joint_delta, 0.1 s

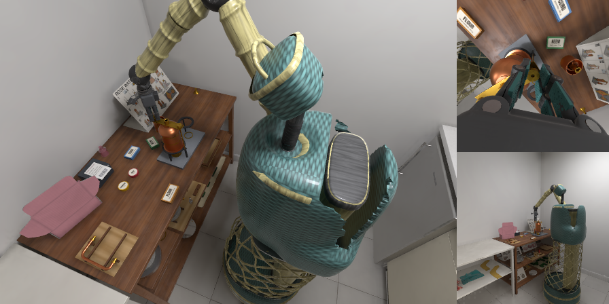R joints 150 4 6 108 -10 -43 151, 712 -199 290, 0 0 -100, 63 -77 0, 21. Torso joints 669. Base. Camera 52 490 1091, 23 -58 -78, -94 -35 -1

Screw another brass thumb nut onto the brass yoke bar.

R498496499499500499504479 B500500500
